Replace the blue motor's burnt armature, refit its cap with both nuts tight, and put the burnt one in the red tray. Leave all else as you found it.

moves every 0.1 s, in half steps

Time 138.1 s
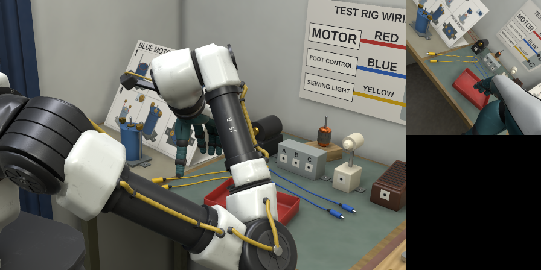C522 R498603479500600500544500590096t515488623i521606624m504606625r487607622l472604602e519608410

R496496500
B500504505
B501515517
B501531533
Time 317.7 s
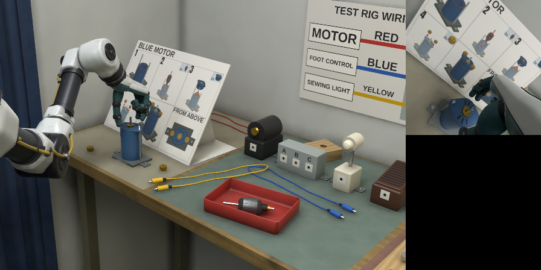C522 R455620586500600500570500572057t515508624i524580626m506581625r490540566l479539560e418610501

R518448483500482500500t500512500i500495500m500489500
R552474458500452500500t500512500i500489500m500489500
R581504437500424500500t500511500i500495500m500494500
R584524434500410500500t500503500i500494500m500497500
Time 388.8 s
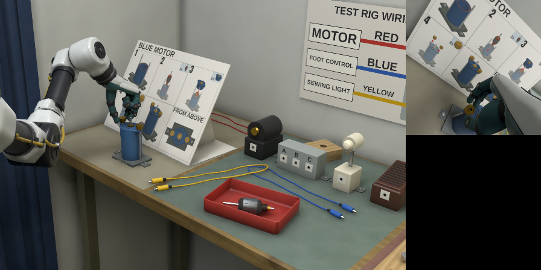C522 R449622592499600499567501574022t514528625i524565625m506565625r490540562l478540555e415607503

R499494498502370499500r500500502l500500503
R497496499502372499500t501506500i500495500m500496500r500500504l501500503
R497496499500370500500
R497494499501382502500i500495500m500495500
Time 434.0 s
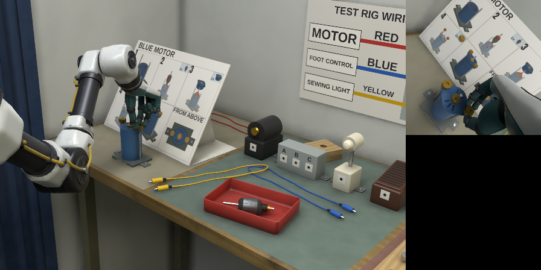C522 R462622580500600500546500589015t515529624i524559626m507559626r490541566l479539559e429616494

Rt502523492i498492496m499490495r500500497l501500497
Rt502521493
Ri498491496r500500497
R497496499500524500500i498490497r500500497l500500497
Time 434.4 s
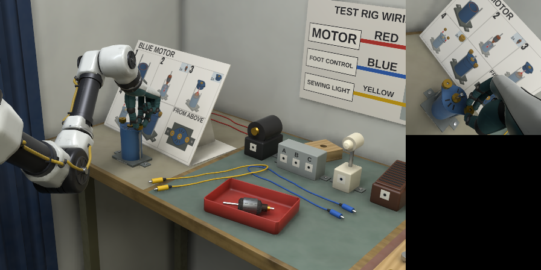C522 R462622579500600500546500589011t515533624i524559625m506559625r490540563l479539557e429616494

R499496498500558500500
R497496499500586500500r500500497
R497496499499596498500r500500497l500501498
R497496499499596498500t502520493l500501498
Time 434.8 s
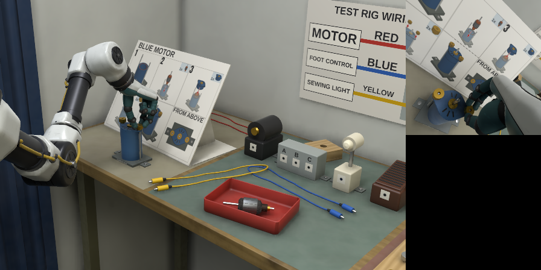C522 R462622580499600500581500559011t515532624i523558625m506559625r490540559l479539554e422613498

R499496498500596500500t503523492i498490496m500489495r500501498
R499496498502570499500t504526490i498488495m500487494l500501498
R499496498501538497500t505528489m499486493r499501498
Rr499501499l500501499
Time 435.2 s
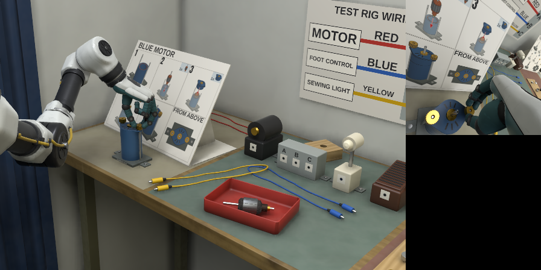C522 R462622580500600500599500516010t512533624i524557625m507559625r490541557l478541551e417605504

Rt507528489r499501499l500501499
Rr500502499
Rt505518494i498492497m500491496r500501500
Rt501504499i500498499m500498499r500499500
Rt500499500i500502500m500502500l500499501
Rt500497500i500504500m500504500
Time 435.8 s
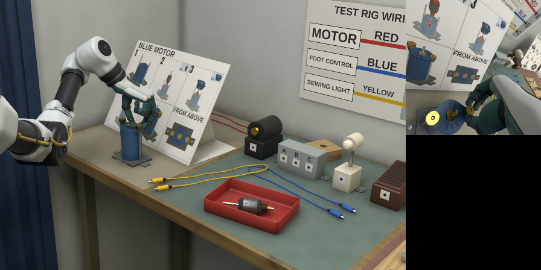C522 R462622580501600500599499516012t512531624i524558625m505559625r490542556l478541551e417605504

Rt500496500i500506500m500506500r500500501
Rt502496500i500506500m501506500r500500502l500500503
Rt503497500r500499506l501499503
R496496498t502500500r500499504l501499506
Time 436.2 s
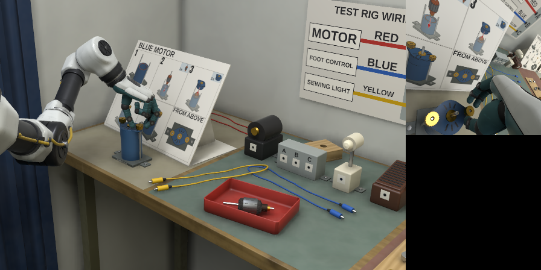C522 R462622580501600500599499515023t514527624i524565625m506566625r490541559l478540553e417605504

R496496498501490502500t501501500
R496496498499458503500r500500502l501499504
R498498497500426500500r500500502l500500502
R498496497500408500500r500500502
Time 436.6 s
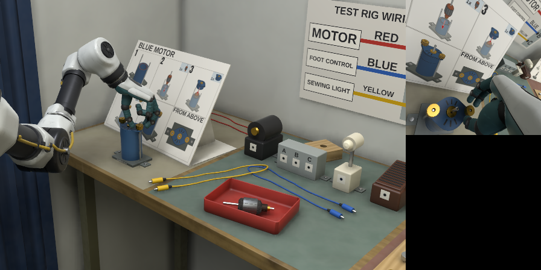C522 R462622580499600500593501538023t515528624i524565625m506566625r490540563l479539558e419609501

R498496497502406499500i499500501r500500502l500500501
R499494498500406500500r500500502
R499496498500416500500r500500502
R497496499500446500500
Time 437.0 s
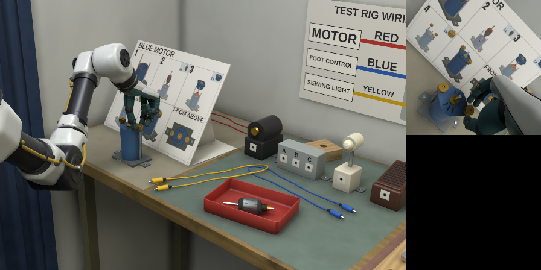C522 R462622580500600500555500584023t515528624i523566626m506566625r490540565l478539559e427615495

hold
hold
R498496497502500499500t500505500i500494500m500495500
hold
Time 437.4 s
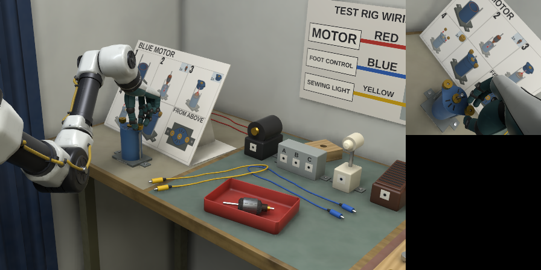C522 R462622580500600500546500589021t515528624i523565626m506565625r490540566l478539559e429616494

R499496498i500493499m500495500
Rt501500500i500495500m500495500
Rt500499500i500499499m500495500
Rm500495500
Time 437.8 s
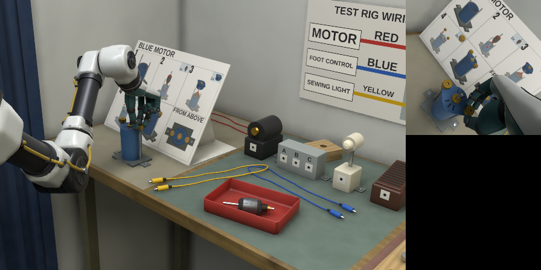C522 R462622580500600500546500589015t515530625i524560626m506560626r490540566l478539559e429616494

Rt501510497i499495498m500498498
R498496497t502520494i499490497m500494496r500500497l501500498
R498496497500510500500
R499496498500542500500t501520494i498490497m500492497r500500497l501501497
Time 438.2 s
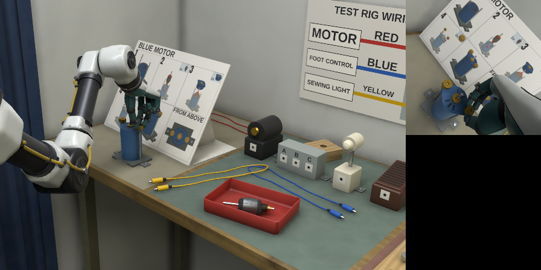C522 R462622580500600500547500588011t516532624i524558625m506559625r490540564l479539558e429616494

R499496498500574500500t501520493i497490496m499492496r500500497l501500497
R497496499500590500500i497489496
R499496498500594500500t504520493m499491496r500500497l500500498
R499496498499596498500t506520493i498490497r500500497l500500498
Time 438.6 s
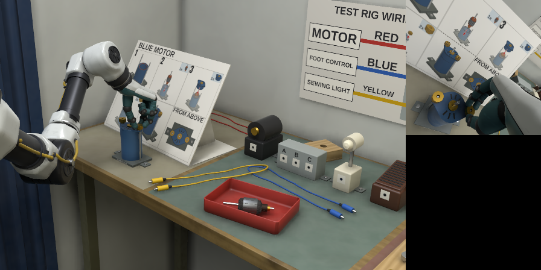C522 R462622580499600500581500559011t512532624i523557625m506559625r490540561l479539555e421612499

R500494496499586498500
R498494497499554498500t508520493r500501497l500501498
R498496497500522500500m500490495l500501498
Rt509523492i498489496m500489495
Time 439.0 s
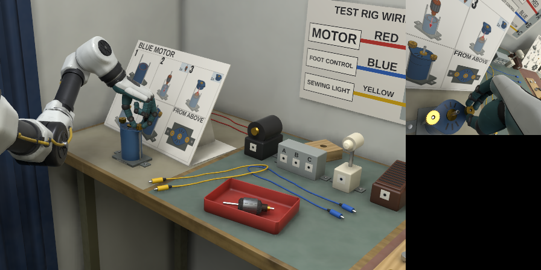C522 R462622580500600500599500516010t511533624i524557626m506559625r490541557l479540552e417605504

Rt510525490i497487495m500488494r500501499l500501499
Rt510527489i497486494m499487493l500501499
Rr499502499
Rt510527489
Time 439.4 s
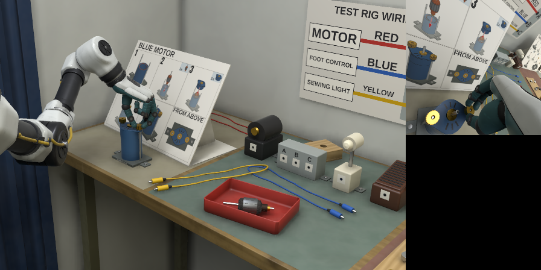C522 R462622580500600500599500516009t511533624i524557625m505559625r490542556l478541551e417605504

R499498498m500487494
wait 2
Rt510525490i497488495m499488494
Rt505511497i498494498m499495498
Rt500499500i500501500m500501500
Rt500497500i500503500m500503500
Rt500496500i500505500m501505500
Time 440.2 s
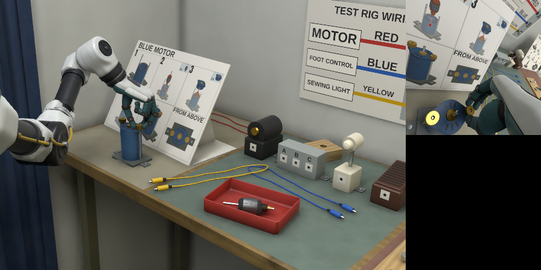C522 R462622580500600500599500516013t511531624i525559625m506560625r490543556l478541551e418605504

Rt502495500i500508500m500506500r500498502l500499502
Rt504496500r500498506l501498505
Rt503499500i499504500r500500505l500499504
Rr500500503
